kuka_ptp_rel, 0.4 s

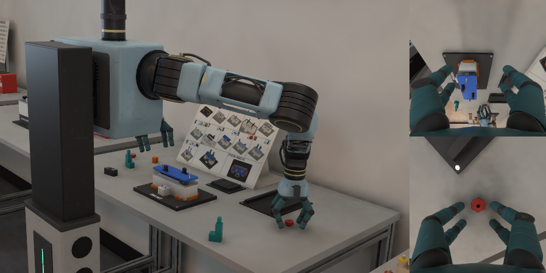R joints 77 63 -110 99 -102 60 -101, 431 -323 841, 0 0 -100, 77 -63 0, 43, tips 18 -30 131, 19 29 131, -19 30 131, -19 -30 131. L joints 83 79 -102 127 -89 60 44, 363 223 953, 1 -34 -94, 100 1 0, 85, tips 18 51 131, 19 -51 131, -19 -51 131, -19 51 131. Torso joints 770. Base. Camera -663 -1141 1422, 66 71 -25, 74 -67 4

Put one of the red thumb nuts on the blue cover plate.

R: PTP_REL {A1 -0.09, A2 -0.04, A3 0.00, A4 -0.08, A5 -0.02, A6 -0.07, A7 -0.02}
R: GRIP(40.9)
R: SET_thumb({thumb_x 0.0, thumb_y 6.1, thumb_z 0.0})
R: SET_index({index_x 0.0, index_y -5.7, index_z -0.4})
R: SET_middle({middle_x 0.0, middle_y -6.2, middle_z 0.0})
R: SET_ring({ring_x 0.0, ring_y 6.4, ring_z 0.2})
L: PTP_REL {A1 -0.33, A2 -0.46, A3 -0.27, A4 0.38, A5 -0.79, A6 -0.51, A7 0.95}
L: GRIP(85.9)
